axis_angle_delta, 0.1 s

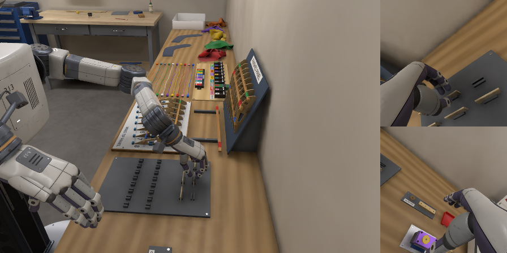R 450 -396 263, 0 -1 -100, 100 0 0, 96, tips 15 -12 123, 21 106 124, 4 106 125, -13 107 122, -28 104 102. L 660 -41 37, 5 0 -100, -100 -1 -5, 9, tips 15 -35 124, 24 -59 125, 6 -59 125, -10 -41 66, -21 -39 60. Base. Camera 691 -707 646, -6 84 -54, 100 7 1

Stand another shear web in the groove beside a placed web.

right position: 0.0 0.0 0.0
left position: 0.0 0.0 -1.0; gripper: 1.0; thumb: 0.0 0.0 0.0; index: 0.0 0.0 0.0; middle: 0.0 0.0 0.0; ring: 0.0 0.0 -0.1; little: 0.0 0.0 0.0
base: 0.0 0.0 0.0
